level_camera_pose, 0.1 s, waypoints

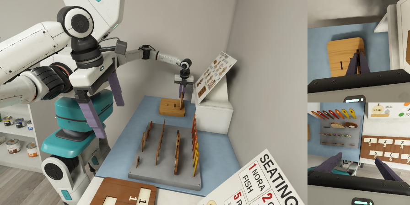R -107 250 470, 22 95 21, -20 25 -95, 128. L 238 462 1262, 4 96 27, 99 -2 -10, 10. Base. Camera 531, 3 39 92, 100 -7 0
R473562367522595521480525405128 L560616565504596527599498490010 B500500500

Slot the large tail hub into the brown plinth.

R473563367522595520479525405128 L556616550503597526600500491000
